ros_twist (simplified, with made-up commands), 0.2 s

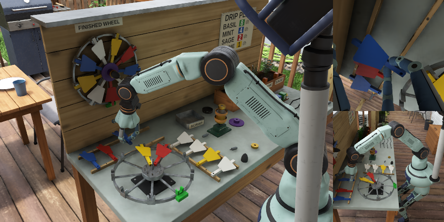R 611 111 922, 19 -6 -98, -94 29 -20, 72, tips 0 -108 131, 11 4 147, -12 4 147. Base. Camera -97 822 1607, 50 -71 -49, -82 -58 0

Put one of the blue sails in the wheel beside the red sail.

twist: {linear: {x: -0.159, y: 0.018, z: 0.185}, angular: {x: 0.16, y: 0.09, z: -1.19}}
gripper: {position: 0.057}
thumb: {thumb_x: 0.000, thumb_y: 0.000, thumb_z: 0.000}
index: {index_x: 0.000, index_y: 0.000, index_z: 0.000}
middle: {middle_x: 0.000, middle_y: 0.000, middle_z: 0.000}
cmd_vel: {linear: {x: 0.000, y: 0.000}, angular: {z: 0.00}}
